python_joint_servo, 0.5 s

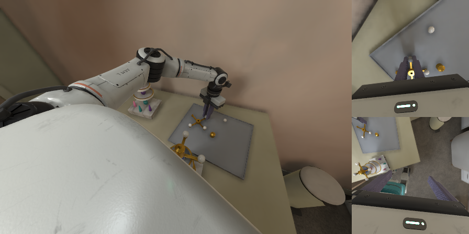R joints 157 38 -115 101 -37 102 -123, 326 -181 474, 0 0 -100, 0 -100 0, 128. L joints 85 29 -107 58 97 -71 17, 589 254 37, 0 0 -100, -19 -98 0, 17. Torso joints 356. Base. Head 45 49. Camera 126 55 562, 47 46 -75, 70 -71 0
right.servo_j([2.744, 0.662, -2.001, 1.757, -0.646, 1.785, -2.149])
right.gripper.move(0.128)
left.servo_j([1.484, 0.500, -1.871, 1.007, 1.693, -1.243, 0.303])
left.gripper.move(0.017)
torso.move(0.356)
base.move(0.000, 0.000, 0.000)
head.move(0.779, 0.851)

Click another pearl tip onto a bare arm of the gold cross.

right.servo_j([2.744, 0.663, -2.001, 1.758, -0.646, 1.785, -2.149])
left.servo_j([1.470, 0.495, -1.870, 0.995, 1.689, -1.234, 0.299])
left.gripper.move(0.032)
